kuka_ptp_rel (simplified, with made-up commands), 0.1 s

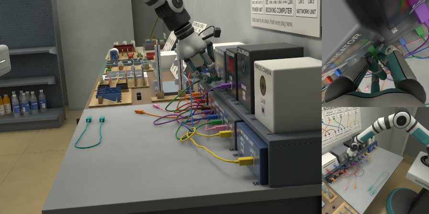R joints -24 50 79 -23 26 -135, 755 266 144, 47 2 -88, -88 3 -47, 23, tips 0 28 100, 15 -7 148, 10 12 148, -9 12 148, -13 -7 148. Torso joints 710. Base. Camera 547 -1089 379, 3 97 -23, 100 -5 -7

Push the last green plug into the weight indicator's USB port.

GRIP(8.4)
SET_index({index_x 4.1, index_y 1.2, index_z 2.4})
SET_middle({middle_x 1.3, middle_y 1.2, middle_z 0.4})
SET_ring({ring_x -1.0, ring_y 1.2, ring_z 0.8})
SET_little({little_x -5.5, little_y 1.8, little_z 2.6})
